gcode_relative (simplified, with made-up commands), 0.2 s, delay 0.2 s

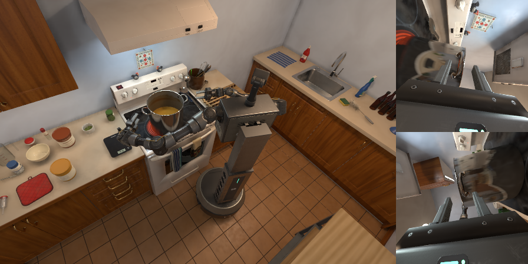R 493 227 1160, -5 100 0, 0 0 -100, 50. L 308 744 1161, 89 -46 0, 0 0 100, 50. Base. Camera -791 603 2302, 60 -20 -78, -22 -97 7

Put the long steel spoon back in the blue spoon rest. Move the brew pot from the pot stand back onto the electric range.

T1 G91 G1 X0.7 Y-1.8 Z0.0
